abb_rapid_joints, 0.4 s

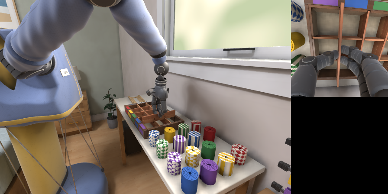R joints 116 40 -123 115 -64 14 57, 691 -203 87, -2 9 -100, -26 96 9, 0, tips 0 -12 175, 15 9 177, -15 10 177. Torso joints 587. Base. Camera 530 -929 434, 11 94 -31, 99 -12 -3
MoveAbsJ [116.5,40.3,-123.1,115.2,-63.6,14.2,57.1], vmax, fine, tool0;
g_MoveTo 0.0;
Set_thumb [0.0,-11.6,175.4];
Set_index [15.2,9.4,177.4];
Set_middle [-15.2,9.8,177.5];
Set_torso [587.3];
Set_base [0.0,0.0,0.0];

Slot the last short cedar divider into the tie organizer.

MoveAbsJ [114.5,40.7,-123.2,115.1,-62.6,12.4,56.6], vmax, fine, tool0;
Set_thumb [0.0,10.3,163.5];
Set_index [15.2,-7.6,169.4];
Set_middle [-15.2,-7.2,169.4];
